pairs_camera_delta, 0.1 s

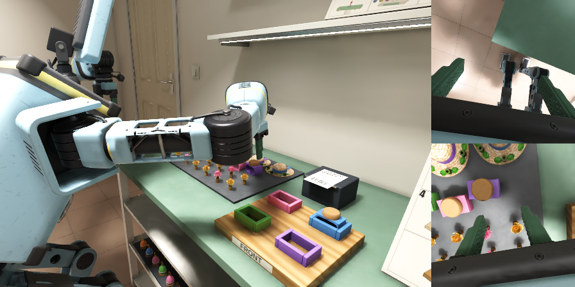R 126 33 875, 13 90 41, 62 25 -74, 52. L -453 -137 1082, 0 95 31, 73 21 -65, 110. Base. Camera 407, 0 -95 -31

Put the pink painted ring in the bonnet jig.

R: position x=-21 y=-12 z=+47 rotation rx=+0.5 ry=+0.5 rz=+0.2 | L: position x=+0 y=+0 z=+0
